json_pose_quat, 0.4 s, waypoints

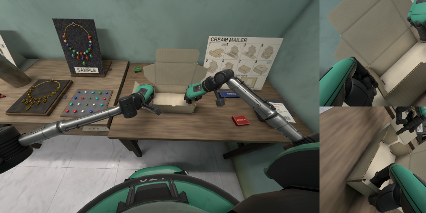R 472 -243 45, 19 -22 -96, 22 96 -18, 5, tips 8 36 123, 23 56 124, 7 56 124, -10 43 56, -22 41 51. L 494 -14 80, 35 -17 -92, -84 38 -39, 0, tips 21 -44 80, 17 -49 125, 6 -44 74, -10 -40 66, -22 -39 60. Base. Head -7 49. Camera 120 -9 524, 57 -8 -82, -12 -99 1
{"right": {"position": [0.472, -0.243, 0.045], "rotation": [0.105, 0.102, 0.984, -0.102], "gripper": 0.005, "thumb": [0.008, 0.036, 0.123], "index": [0.023, 0.056, 0.124], "middle": [0.007, 0.056, 0.124], "ring": [-0.010, 0.043, 0.056], "little": [-0.022, 0.041, 0.051]}, "left": {"position": [0.494, -0.014, 0.080], "rotation": [0.104, -0.532, 0.823, -0.167], "gripper": 0.000, "thumb": [0.021, -0.044, 0.080], "index": [0.017, -0.049, 0.125], "middle": [0.006, -0.044, 0.074], "ring": [-0.010, -0.040, 0.066], "little": [-0.022, -0.039, 0.060]}, "base": [0.000, 0.000, 0.000], "head": [-0.117, 0.850]}

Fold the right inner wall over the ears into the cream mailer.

{"right": {"position": [0.472, -0.243, 0.044], "rotation": [0.104, 0.101, 0.984, -0.103], "gripper": 0.000, "thumb": [0.010, 0.045, 0.120], "index": [0.023, 0.052, 0.123], "middle": [0.006, 0.053, 0.123]}, "left": {"position": [0.494, -0.012, 0.069], "rotation": [0.101, -0.534, 0.824, -0.160], "thumb": [0.022, -0.044, 0.081], "index": [0.016, -0.049, 0.124], "middle": [0.006, -0.044, 0.075], "little": [-0.022, -0.039, 0.059]}, "head": [-0.118, 0.849]}
